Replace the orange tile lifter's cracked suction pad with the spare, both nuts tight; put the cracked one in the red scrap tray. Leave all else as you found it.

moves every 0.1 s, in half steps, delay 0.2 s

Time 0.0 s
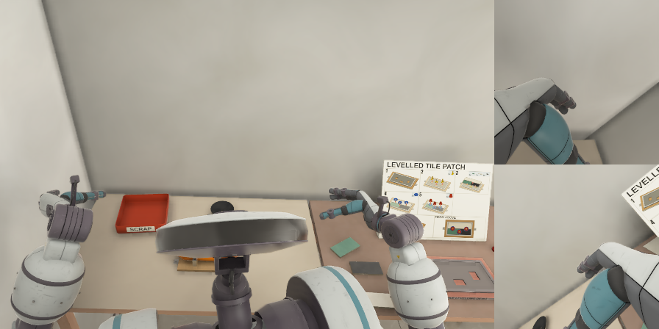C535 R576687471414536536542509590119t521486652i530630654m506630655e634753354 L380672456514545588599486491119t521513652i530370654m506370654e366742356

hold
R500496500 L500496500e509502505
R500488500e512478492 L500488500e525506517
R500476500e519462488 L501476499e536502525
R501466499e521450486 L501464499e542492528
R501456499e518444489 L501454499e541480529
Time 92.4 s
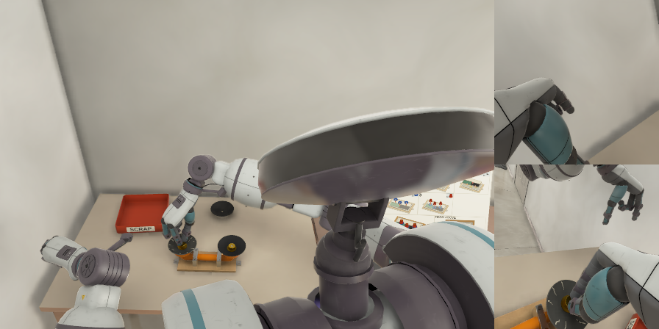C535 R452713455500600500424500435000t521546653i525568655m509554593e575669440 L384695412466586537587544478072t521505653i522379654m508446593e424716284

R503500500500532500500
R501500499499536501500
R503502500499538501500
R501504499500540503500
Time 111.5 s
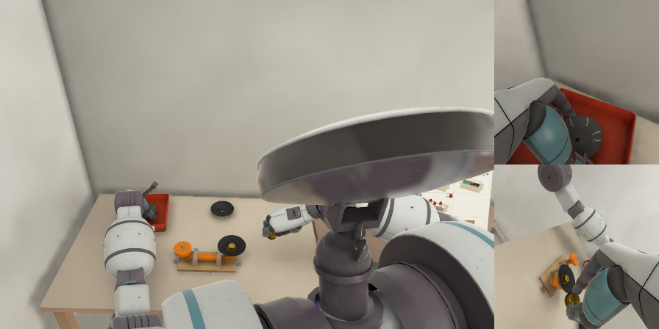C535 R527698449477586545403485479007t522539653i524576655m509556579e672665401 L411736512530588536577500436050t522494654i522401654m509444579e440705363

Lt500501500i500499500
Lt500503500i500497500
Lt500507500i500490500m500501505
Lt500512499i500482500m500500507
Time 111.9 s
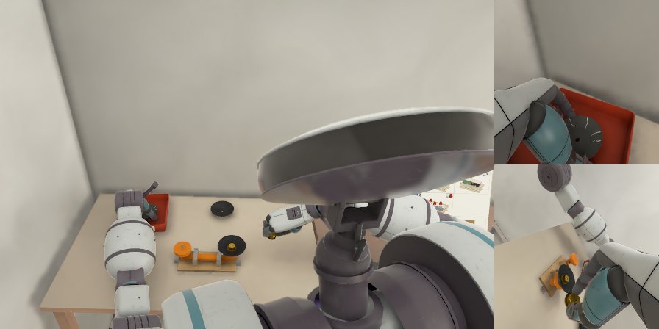C535 R527697449477586545403485479007t522539653i524576655m509556579e672665401 L411736512530588536577500436054t522496654i522399654m509444579e441705363

L499496499t500511499i500484500m500500507
L499480499t500506500i500492500m500500507
L500462500t500501500m500501506
L501444501t500497500m500501505
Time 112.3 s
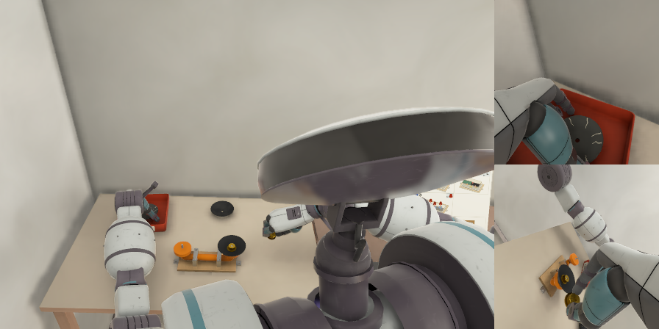C535 R527698449477586545403485479007t522539653i524576655m509556579e672665401 L411735511530588536577500436075t521509653i521381654m509445587e440705363

L508440500500498500500
L530442500t500497500e497494506
L555452502500496500500m500500501e492496500
L579464502500492500500t500498500e501502501
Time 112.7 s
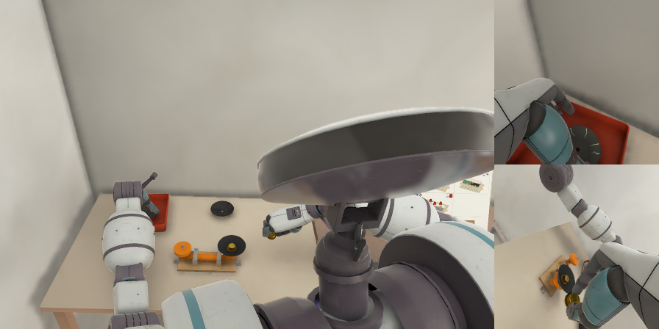C535 R527697449477586545403485479007t522539653i524576655m509556579e672665401 L414723511530588537577500437071t522505653i521381654m509446592e440703364

L599476502499492499500e504502501
L611484504499492499500e516504506
L611488504500490500500e512500508
L613498504500490500500e507496510
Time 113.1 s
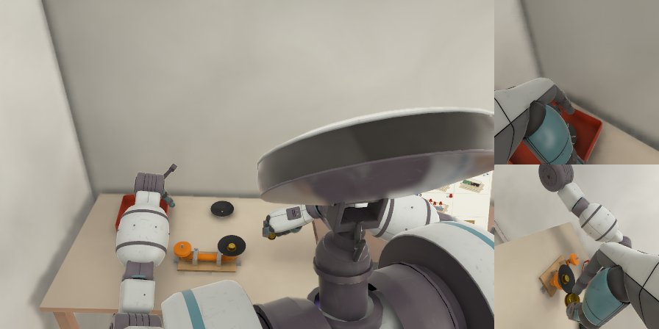C535 R527697449477586545403485479007t522539653i524576655m509556579e672665401 L432716512528588539581500441069t522503653i521381654m509446593e440704364

L611500504500492500500e505490515
L611504504499492499500e499484521
L609510503499492499500e497478527
Rt502511497i501488496 L602514501499492499500e515488525
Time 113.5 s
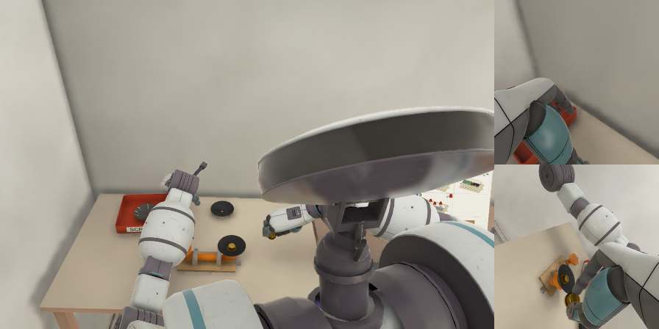C535 R527698449477586545403485479007t522539653i524576655m509556579e672665401 L456717512525588541585501447069t522503653i521381654m509446593e442703367

L596516502499492499500e542502522
L584522501499494499500e550512516
L567522501500496500500e544510511
L543524501500496500500e530508506
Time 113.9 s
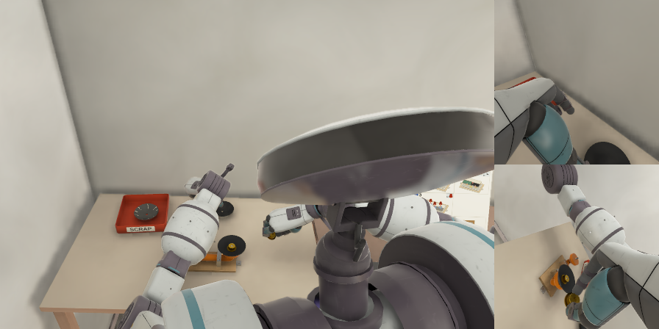C535 R527698449477586545403485479007t523538653i524576654m509556579e672665401 L476720513523588542588500452069t522503653i521381654m509446593e448702371

L527522500
L511516500
hold
hold
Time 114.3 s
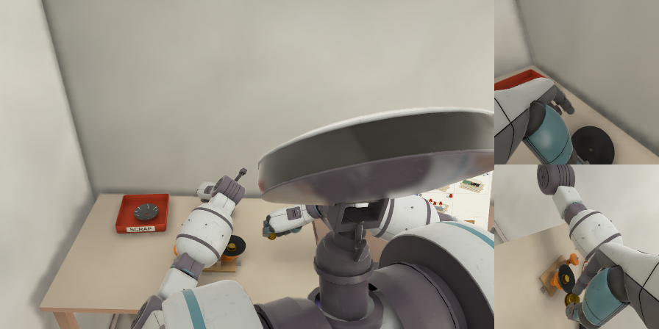C535 R527698449477586545403485479007t523538653i524576654m509556579e672665401 L482724513522588542589500454069t522503653i521381654m509446593e453704372

hold
L505506510
L512512519
L519524526
L519536523
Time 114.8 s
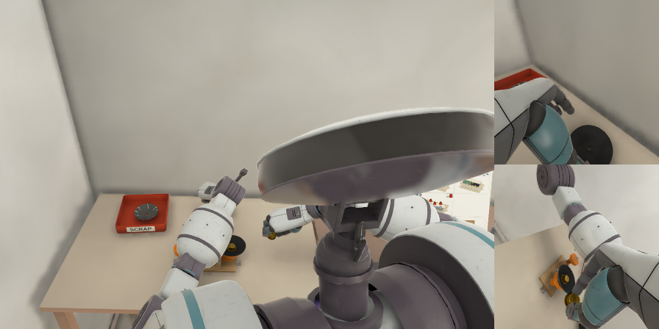C535 R527697449477586545403485479007t523538653i524576654m509556579e672665401 L483725515522588542589500454069t522503653i521381654m509446593e454703373

L515542516
L506540508499498501500
L501532501
L501524499
